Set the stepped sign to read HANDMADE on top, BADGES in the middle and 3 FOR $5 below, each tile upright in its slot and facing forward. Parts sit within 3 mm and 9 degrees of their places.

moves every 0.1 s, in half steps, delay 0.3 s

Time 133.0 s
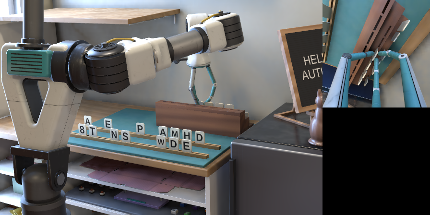C516 R527632725502600503555497583016t500484699i512507699m488507699e539554633

R407480446535568480500
R390492439542578481500
R381500437548584483500e487454500
R378502437553588490500e471460525
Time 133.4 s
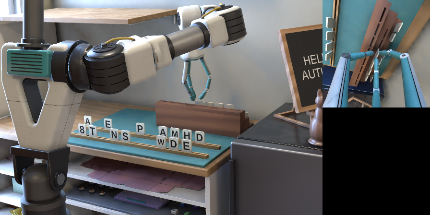C516 R521624723508599509566488574020t500483699i514509699m486508699e541548629

R378504440556588492500e460476550
R377504444558590499500e447488573
R375504450563592506500e425496596
R371504457566598511500e404502615
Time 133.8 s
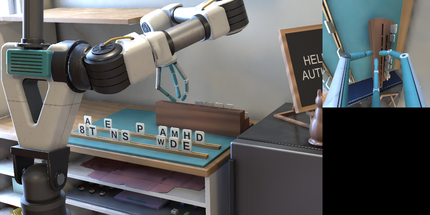C516 R504623715527593526588466533020t500483699i514509699m486508699e541540626

R369504466568604518500e385512625
R370504477568608525500e363516625
R373502490564610530500e343480609
R381500505558612533500e339468589
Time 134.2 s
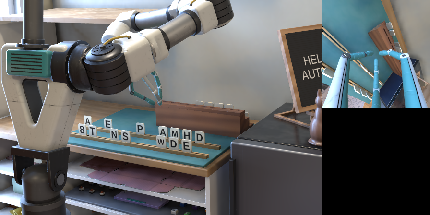C516 R485623707543582538590465474020t500483699i514509699m486508699e530538639

R388500521554614535500e344464570
R398506534549616536500e366498560
R409516546541616535500e378516552
R419528552534612531500e390534546
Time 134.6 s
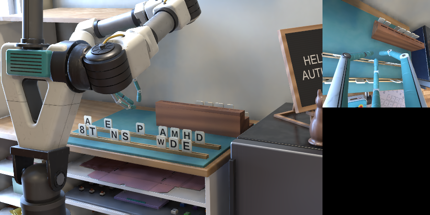C516 R465623705554576536559496419020t500483699i514509699m486508699e507536657

R431542551526602525500e400554544
R445550547521588518500
R460548535515566513500
R475536523509544508500
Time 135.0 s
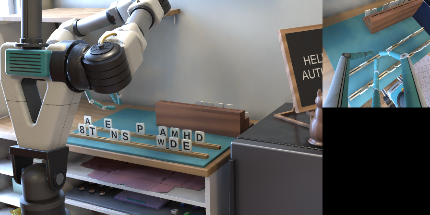C516 R450625711558580518496524403020t500483699i514509699m486508699e486535666

R487520510
R495510503503510503500
hold
hold
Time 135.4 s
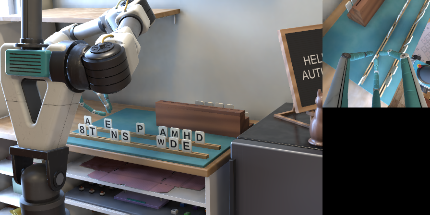C516 R442633717555583501455531416020t500483699i514509699m486508699e475544671

hold
R502510501496498502500
R502520504491500505500
R500532506485500508500
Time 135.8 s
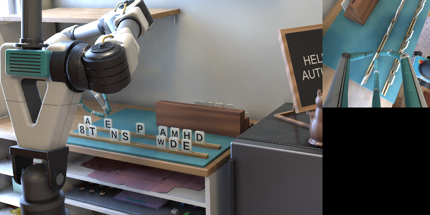C516 R441634718554584499451531419020t500483699i514509699m486508699e474545671

R502538504484500510500
R502538501484500510500
R503536500485500511500t500503500i498499500m502499500
R501528498488500508500t500505500i496497500m504498500
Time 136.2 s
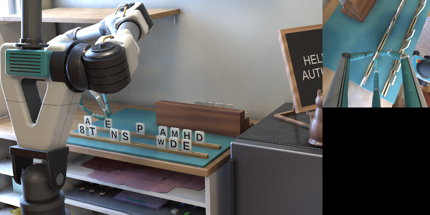C516 R441637719552585495450525417020t500483699i514509699m486508699e474548672

R503520497492500506500
Rt500505500i496497500m504498500
Rt500505500i496498500m504497500
Rt500505500i496498500m504497500
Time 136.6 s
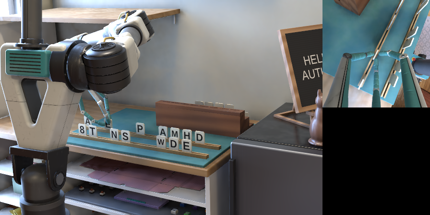C516 R440643719548587488449516416014t500487699i512507699m488507699e474554673

Rt500499500i496498500m504497500
Rt500499500i501500500m505497500
Ri501500500m505496500
R500496497t500505499i496497499m504497498
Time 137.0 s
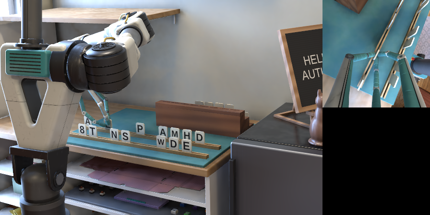C516 R440644718547587487449514415006t500491700i508505700m492505700e475555673

R500488497t500511496i487493495m511493494
R500480497t500517493i481489491m517489490
R500476494t500517492i481488490m520488489
R498480490509500495500t500516494i481488491m519487490
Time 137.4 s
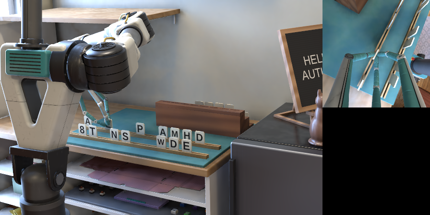C516 R440644718547587487449514415003t500490700i506504699m495504700e475555673

R496482486517498489500i481488491
R500476479515490492500
R506464471507478498500m519488490
R519434456495456506500
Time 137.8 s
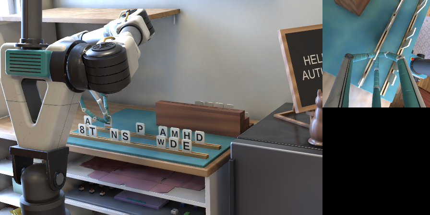C516 R440640718548587489449517416000t500492699i504503699m496504699e475553673

R530408439487432513500
R544388422480404515500
R558388413477382515500
R571410416478368510500
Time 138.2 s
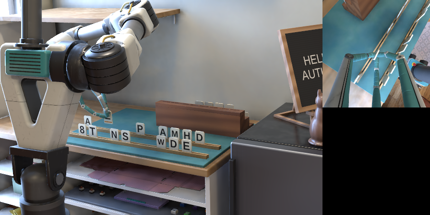C516 R441633714550587499463520410000t500492699i504503698m496504699e479546671

R582438428479362506500
R595466446480360502500
R607484469482360500500e668528372
R614496494486366498500
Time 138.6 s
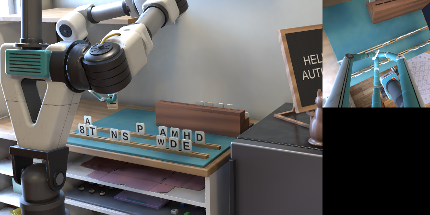C516 R450617703537591518525509404000t500492699i504503698m496504699e502533659

R619498514490372499500
R621498531493380499500
R623500543496388502500
R624500554500394503500e566578412
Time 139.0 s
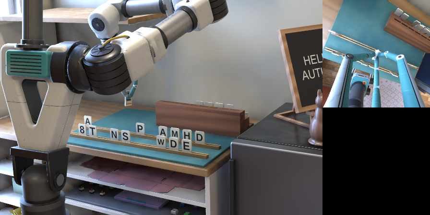C516 R466614699517594530585502448000t500492699i504503698m496504699e529534638

R628502566505398504500e546574436
R633500575509398505500e530568458
R638502582512400507500
R641512587515400510500
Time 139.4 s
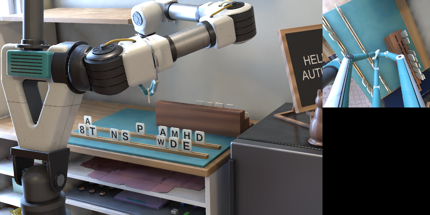C516 R484614707495595531600502508000t500492699i504503698m496504699e546547618

R641526590519402511500
R620546578521416510500
R590562560519438508500
R554564535513462503500
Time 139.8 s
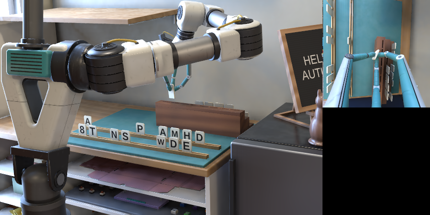C516 R504615721474592528580505560000t500492699i504503698m496504699e550557613

R527550515507482501500
R509532502
R503516497
hold
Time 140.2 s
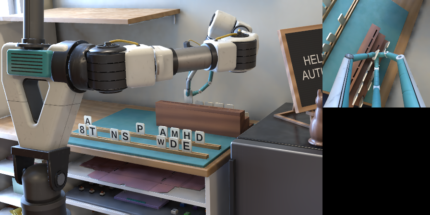C516 R518624730460588524555503583000t500492699i504503698m496504699e547568621

hold
hold
R501502498
R503504497499500504500
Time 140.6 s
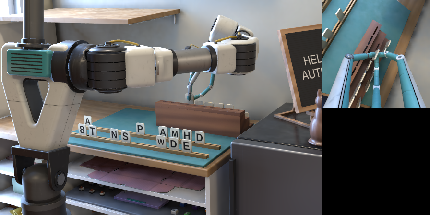C516 R518627731460588524554502584000t500492699i504503698m496504699e547570622

R505508497499502507500
R504512495499502507500
R504512495
R501512496
R500512497
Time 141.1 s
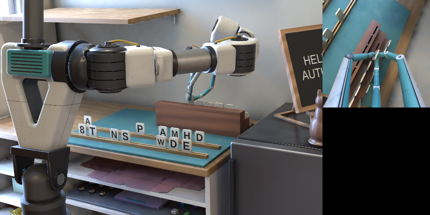C516 R519627731458588524554503584000t500492699i504503698m496504699e547570622

R500512497
R500512497
R500512497
R500512497
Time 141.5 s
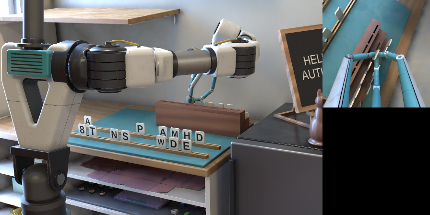C516 R519630730457587524555504584000t500492699i504503698m496504699e547572622

R500512497
R500512497t500510496i488492494m512492494
Rt500502499i497498499m503498499
Rt500499500i501500500m499500500
